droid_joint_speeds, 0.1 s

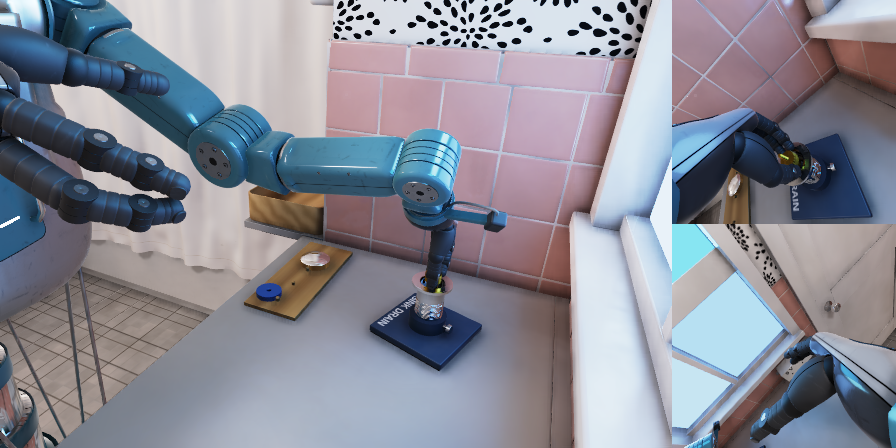R joints 40 -6 -31 134 -8 -109 112, 476 -20 396, 57 75 -33, 67 -66 -34, 96, tips 15 -12 123, 21 106 124, 4 106 125. L joints 56 8 -12 49 -23 -102 91, 586 374 110, 0 0 -100, 9 -100 0, 21, tips 15 -29 125, 24 -64 125, 7 -64 126. Torso joints 372. Base. Camera 695 -228 469, -38 82 -43, 90 43 3

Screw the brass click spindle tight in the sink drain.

[0.00, 0.00, -0.02, 0.00, -0.01, 0.00, 0.01, 0.00, 0.000, 0.000, 0.000, 0.000, 0.000, 0.000, 0.000, 0.000, 0.000, -0.66, 0.54, -0.37, 1.33, 0.73, 0.37, -1.25, 0.97, 0.006, -0.047, -0.017, -0.001, 0.022, -0.010, -0.005, 0.025, -0.010, 0.002, 0.000, 0.000, 0.00]
